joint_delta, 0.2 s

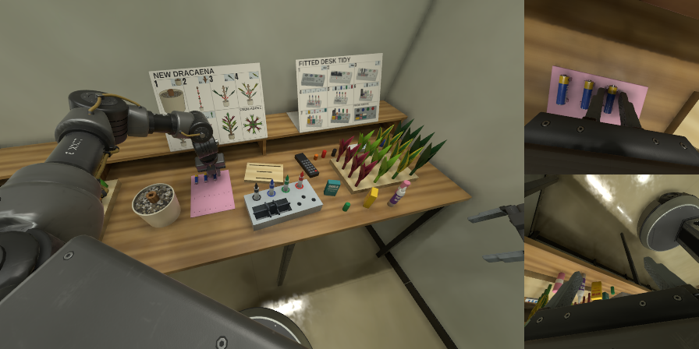R joints 96 54 -109 67 -72 33 16, 560 -452 133, 0 42 -91, -100 0 0, 110. L joints 89 47 -116 88 -60 -14 -14, 573 439 21, 21 15 -97, 59 -81 0, 26. Torso joints 674. Base. Head 22 47. Camera 124 30 630, 63 25 -73, 37 -93 0

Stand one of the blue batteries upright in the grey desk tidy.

R500500500499500500500500 L500499500499500501500474 B500500500 E500500
